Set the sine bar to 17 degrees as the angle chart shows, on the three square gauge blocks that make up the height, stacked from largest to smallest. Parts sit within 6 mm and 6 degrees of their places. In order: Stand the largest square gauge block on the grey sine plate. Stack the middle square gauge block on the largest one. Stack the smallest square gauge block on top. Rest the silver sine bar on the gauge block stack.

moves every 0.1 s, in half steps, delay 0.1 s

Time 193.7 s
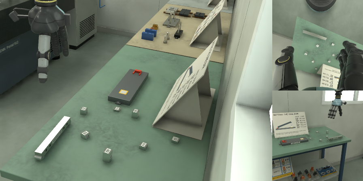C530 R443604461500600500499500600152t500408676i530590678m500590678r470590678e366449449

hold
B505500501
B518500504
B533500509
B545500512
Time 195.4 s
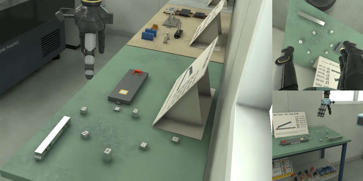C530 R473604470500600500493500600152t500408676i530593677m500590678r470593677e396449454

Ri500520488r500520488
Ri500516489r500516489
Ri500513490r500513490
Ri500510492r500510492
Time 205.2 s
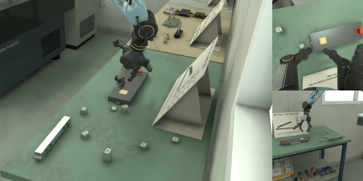C530 R503650521481594529560488579037t500469676i530623658m500529678r470625657e442501467

R504520456527530525500
R504522458527532523500
R502524462527532523500
R504530464525528521500
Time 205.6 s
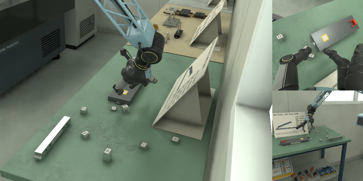C530 R504654512475582551578487561037t500468676i530623659m500529678r470625657e445514447

R502536470519522517500
R501534478513514511500
R499520490
R500508498502502500500
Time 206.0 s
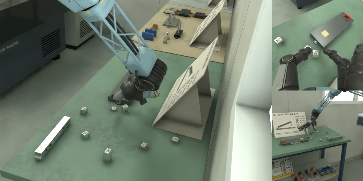C530 R504660506475571565589490545037t500468676i530623659m500529678r470625657e446527435

hold
hold
R500500498
hold
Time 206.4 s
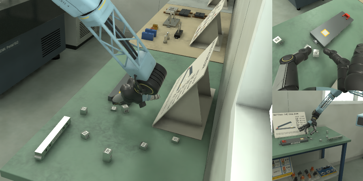C530 R504661505475571566589489544037t500468676i530623659m500529678r470625657e446528434

hold
R502518494500502500500
R501536490500504500500
R500546492
R500542496
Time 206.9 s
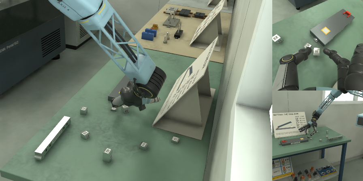C530 R505665504476571567590489543037t500468676i530623659m500529678r470625657e446531433

R500526500
R500512500500500500500
hold
hold
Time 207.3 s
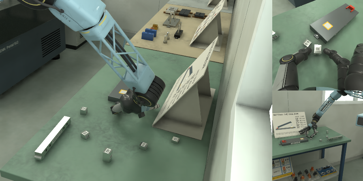C530 R505671504476570567590490543037t500469676i530623659m500529678r470625657e447536433

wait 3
Rt500503500i500502498m500496500
Rt500507500m500492500
Rt500510500m500489500
Rt500507500m500494499
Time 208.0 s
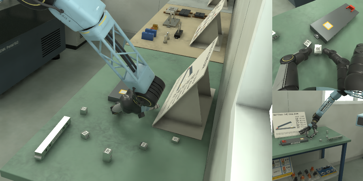C530 R505671504476570567590490543031t500471676i530622659m500526679r470625657e447536433

Rt500505500m500499499
Rt500504499i500502498m500491497r500499501
Rt500514495i500499501m500475490r500494505
Rt500523489i500496503m500461480r500493506
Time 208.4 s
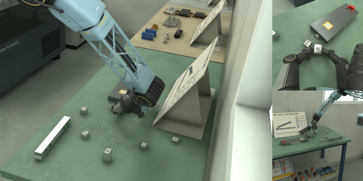C530 R505671504476570567590490543021t500477676i530622660m500521678r470625657e447536433

R500490500t500526487i500493506m500460478r500492506
R500474500t500524489i500492506m500464481r500492506
R500456500t500518493i500492506m500471487r500492506
R500442498t500512495i500492505m500478491r500492505
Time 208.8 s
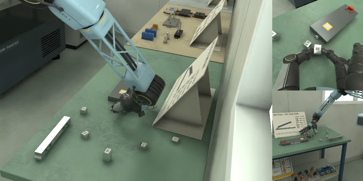C530 R505669504476570567590490543017t500478675i530615665m500519678r470615664e447534433

R500452498i500492505r500492505
R500476500t500515494i500494504m500475489r500492505
Rt500519493i500494504m500471487r500492505
Rt500522491i500496502m500467484r500492505
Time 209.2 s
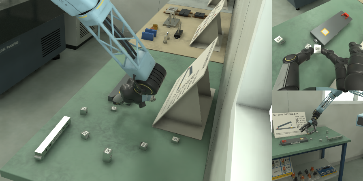C530 R505660504477571567590489543018t500477675i530606671m500519678r470606671e445527432

Rt500524490i500499500m500464482r500494503
R498496506494502500500t500524489i500500499m500463480r500497501
R497490520480508499500i500498501m500463481
R496486530468512498500i500495502m500464482r500498501
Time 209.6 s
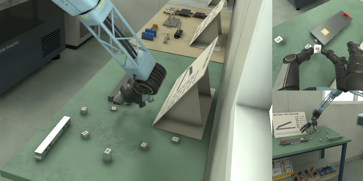C530 R505660504477572566590490542017t500478675i530602673m500518678r470597675e445526433

R494484534462514496500t500523490i500495502r500497501
R496486530460514496500
R497486528460514496500i500497501
R498488530458514496500e484442623
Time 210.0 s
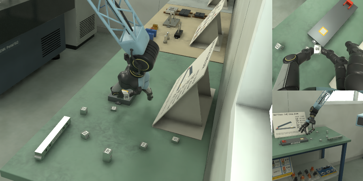C530 R504658510484586548594499534017t500478675i530597675m500518678r470594676e444509452

R496488532458514498500e482454617
R496488534458514498500e480466615
R498490534458514496500e478476617
R498492534458514496500e478488617
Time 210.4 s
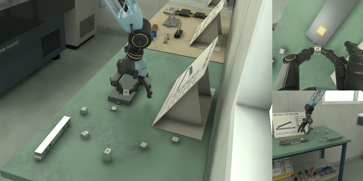C530 R503656516488597522597506523017t500478675i530595676m500518678r470594676e441499476

R498492534458514496500e478500613
R498492534458514496500e479512607
R500494532458514496500e477522609
R500496532458514496500e476534617
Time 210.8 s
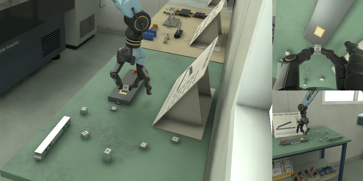C530 R503655523491599493599509510017t500478675i530595676m500518678r470594676e437499498

R498498534458514496500
R498498534456514496500
R498498534456514498500
R498500534458514498500
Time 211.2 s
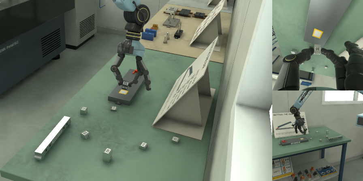C530 R503654528491595469600508497017t500478675i530595676m500518678r470594676e432508522

R500502532458514496500
R498504532458512496500
R498504534464510498500
R497502528474508499500
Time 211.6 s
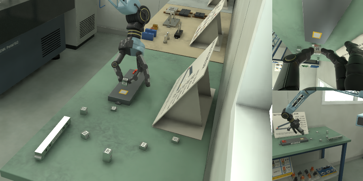C530 R502653536487579440599503483017t500478675i530595676m500518678r470594676e428527539

R499502514486504499500
R498500504
hold
hold
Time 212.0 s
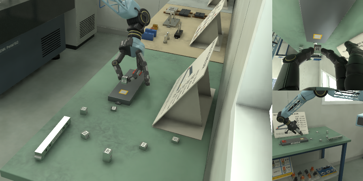C530 R502654540486572432598500479017t500478675i530595676m500518678r470594676e426538544

hold
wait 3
R498512494502500500500
R495526488504500500500
R497536488504500500500
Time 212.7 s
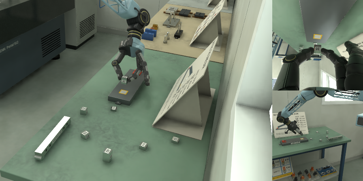C530 R501655539486572432598500479017t500478675i530595676m500518678r470594676e427538544

R498540492504500498500
R498534496
R498522498
R500512500
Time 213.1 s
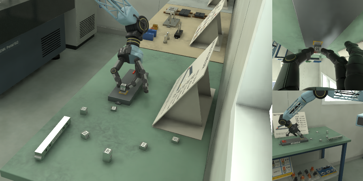C530 R501663538486574434598500479017t500478675i530595676m500518678r470594676e427541543

R500506500
R500502500
hold
hold
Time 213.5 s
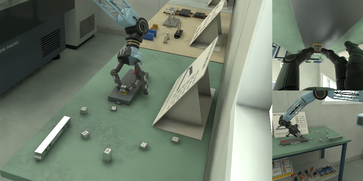C530 R501664538486574434598500479017t500478675i530595676m500518678r470594676e428542543

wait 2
Rt500512496m500481493
R500500498t500499500m500499500
Rm500501500
hold
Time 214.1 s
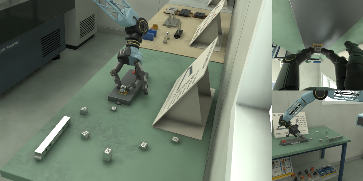C530 R501664538486574434598500479020t500476675i530595676m500520678r470594676e428542543

Rt500500499
Rt500499500m500500499
Rt500495500i500502499m500504500r500502499
Rt500490500i500514492m500511500r500515492
Rt500487500i500520489m500513500r500517491
Rt500488500i500518489m500512500r500516490
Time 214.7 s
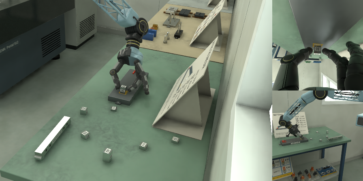C530 R501665537486574434598500479035t500470675i530603672m500528678r470603672e428542543

Rt500493500i500513491m500507500r500515490
Rt500498500i500511492m500503500r500512491
R500492500502498500500i500508494r500509493
R500472500504496502500i500504496
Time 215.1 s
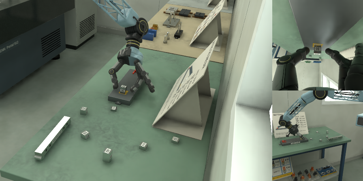C530 R501664537486574434598500480052t500461675i530622659m500536678r470621660e428542543

R496452494506492504500i500501499r500505496
R489444477512482505500i500503497e484400495
R484446463516476505500i500503497r500502498
R477456449520472507500i500504496
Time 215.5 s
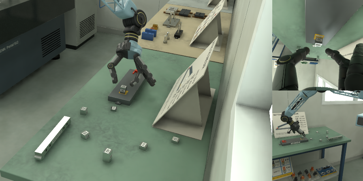C530 R500655534491578438599504490052t500461675i530622660m500536678r470624657e426529542

R470474431522470509500
R464488418522468509500
R459498410524466509500
R457506406527464511500
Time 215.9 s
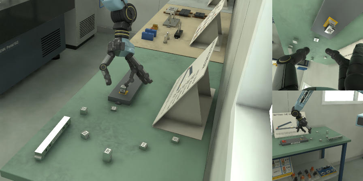C530 R493651519500587450599509515052t500462675i530621660m500536678r470625657e423504533

R459512402529462511500
R461512404529464511500
R459512408527464511500
R461512410525466511500e518462389
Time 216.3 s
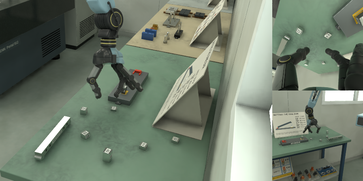C530 R484653499504595469589510544052t500462675i530621660m500536678r470625657e425487512

R466512416522470509500e515474399
R472512427520472509500e515482399
R474512431520474509500e515488393
R477510435518476507500e512492387
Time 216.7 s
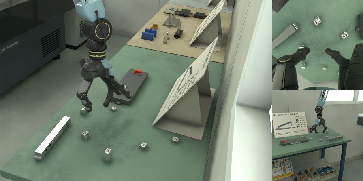C530 R477656483504599485575507565052t500462675i530621660m500536678r470625657e428481491

R477510437518478507500e510498383
R477510441518480507500e508502381
R479510443514484505500
R477510445
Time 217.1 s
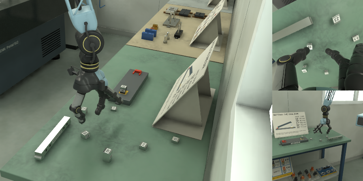C530 R472658470501600498563501577052t500462675i530621660m500536678r470625657e430480468

R482508459
R491502480
hold
hold
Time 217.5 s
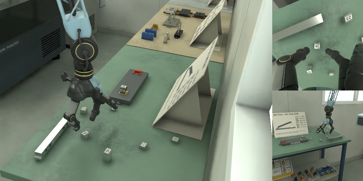C530 R469659463500600500562500579052t500462675i530621660m500536678r470625657e430481457

hold
hold
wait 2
R500514498t500503500i500503497m500497500
R502528496t500504500m500495500
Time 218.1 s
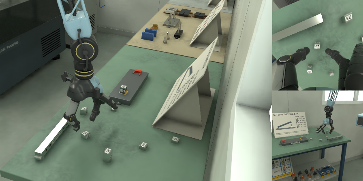C530 R469659463500600500562500578052t500462675i530621660m500536678r470625657e430481457

R502538496500502500500t500501500m500499500
R502540498t500507499i500502498m500489498r500497502
R500538498500502500500t500501500i500504496m500499500r500499500
R500530498t500503500i500504496m500495499r500501500
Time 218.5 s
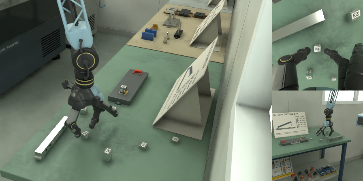C530 R469668462500600500563500578040t500466675i530620661m500529677r470623658e434487457

R500516500t500500501i500503497m500503501
R500506500
R500502500i500503497
R500502500i500503497
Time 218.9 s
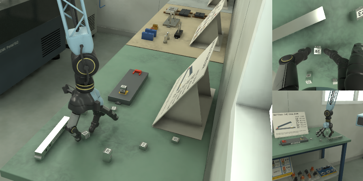C530 R469671462500600500563500577041t500467676i530618663m500531678r470625657e436490457

Ri500503497
hold
Ri500505496
hold
Ri500506495
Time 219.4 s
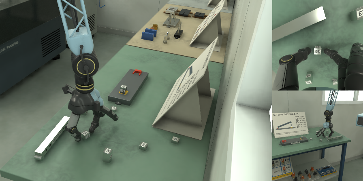C530 R469671462500600500563500577041t500466676i530616664m500531678r470625657e436491457

Ri500505496
Rt500502500i500504496m500498500
Rt500506500i500503497m500495500
Rt500509500m500491500
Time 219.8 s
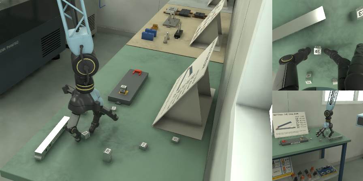C530 R469671462500600500563500577041t500467676i530623659m500531678r470625657e436491457

Rt500511500m500490500
Rt500503499m500496499
Rt500512496i500496504m500482494r500496504
Rt500505499i500500501m500493498r500499501
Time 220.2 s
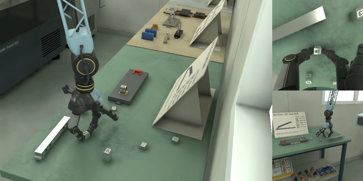C530 R469671462500600500563500577023t500476676i530624657m500522678r470625657e436491457

Rt500516495i500495504m500478492r500495504
Rt500526489i500495504m500464481r500494505
Rt500529486i500492506m500458476r500493505
R500498500i500494504m500458477r500495504
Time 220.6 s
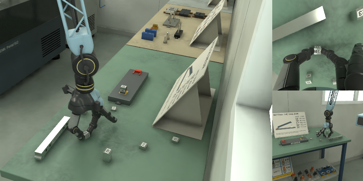C530 R469671462500600500563500577018t500478675i530617664m500519677r470616664e436491457

R500488500t500527487i500496503m500459477r500496503
R498476500t500526488m500459478
R498460500i500501499r500499501
R500448500
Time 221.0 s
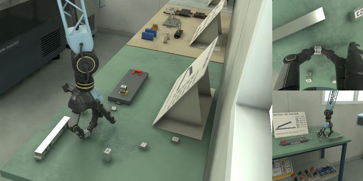C530 R469669462500600500563500578017t500479675i530608670m500520677r470610669e435489457

R500448500
R500456498
R500474500
hold
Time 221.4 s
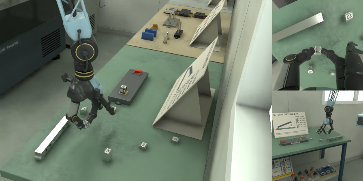C530 R469659462500600500563500577017t500479675i530603673m500520677r470609670e429480456

hold
hold
R509494524500498500500
R521490551500496500500
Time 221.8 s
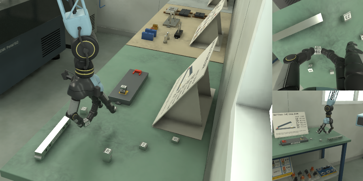C530 R469657462500600500563500577017t500479675i530603673m500520677r470609670e429479456

R532484576500492500500
R537482588500488500500
R541480594500486500500
R539482596500484500500
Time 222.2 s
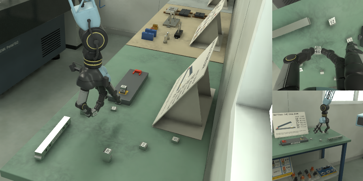C530 R475654477500600500559500581017t500479675i530603673m500520677r470609670e429479465

R539480598500484500500
R539480596500486498500
R541480594500486498500
R541482596500486500500
